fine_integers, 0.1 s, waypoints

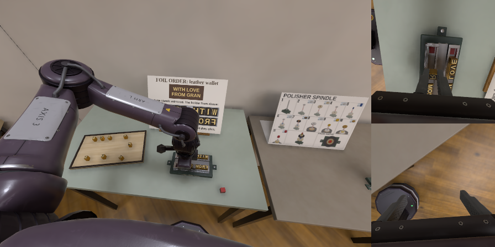R 223 -640 86, 0 0 -100, -39 -92 0, 110. L 396 66 87, 13 1 -99, 99 9 13, 16. Base. Head 11 49. Camera 131 13 653, 64 13 -75, 20 -98 0
22313,-64036,8561,-30762,6200,-58,11000,39577,6590,8734,20511,22518,1498,1578,0,0,0,1991,8503

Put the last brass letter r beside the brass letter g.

22296,-63986,8579,-30792,6153,31,11000,39599,6522,8745,20562,22491,1479,0,10,-20,-7,1963,8502
